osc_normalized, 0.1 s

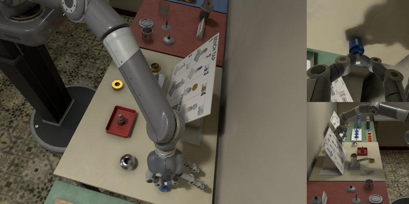R 761 -439 68, 20 -30 -93, 94 33 9, 3, tips 0 -14 175, 30 120 161, 0 12 177, -30 120 161. Camera 695 -588 786, -7 54 -84, 97 24 8

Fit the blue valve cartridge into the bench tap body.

[-0.006, 0.003, 0.055, 0.000, 0.000, 0.000, 1.00, 0.000, 0.000, 0.000, 0.000, -0.019, 0.014, 0.000, 0.000, 0.000, 0.000, -0.019, 0.014]
